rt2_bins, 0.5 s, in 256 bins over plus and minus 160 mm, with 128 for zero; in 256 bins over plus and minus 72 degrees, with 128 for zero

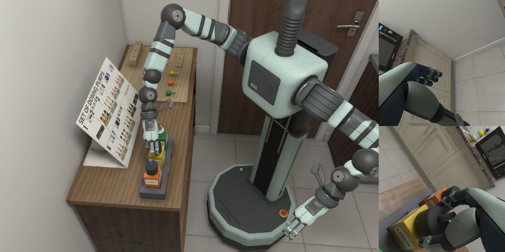R 535 -115 151, 0 0 -100, 49 87 0, 55, tips 13 5 104, 20 73 105, 5 73 105, -8 34 55. L 341 419 192, 1 1 -100, -100 5 -1, 81, tips 13 10 103, 18 -89 104, 3 -89 105, -11 -90 102. Base. Camera 849 584 1067, -38 -57 -73, -83 56 0

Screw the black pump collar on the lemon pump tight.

0 128 129 128 128 127 234 78 128 128 128 128 128 128 128 128 128 128 128 128 128 128 128 128 128 128 0 128 128 128 128 128 128 128 128 128 128 128 128 128 128 128
